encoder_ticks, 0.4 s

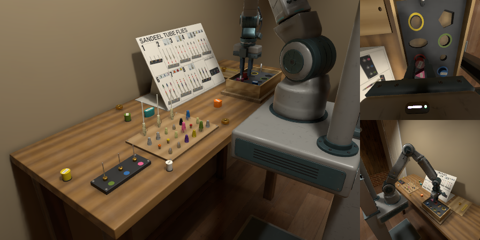R joints 22 32 -29 117 25 37 24, 377 -316 81, 0 0 -100, -100 3 0, 23. Torso joints 561. Base. Camera -131 835 480, 54 -71 -46, -80 -60 -3
2295,2417,1723,3376,2338,2464,2324,23,561,0,0,2048

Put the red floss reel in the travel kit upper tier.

2299,2424,1728,3376,2342,2458,2320,1,561,0,0,2048
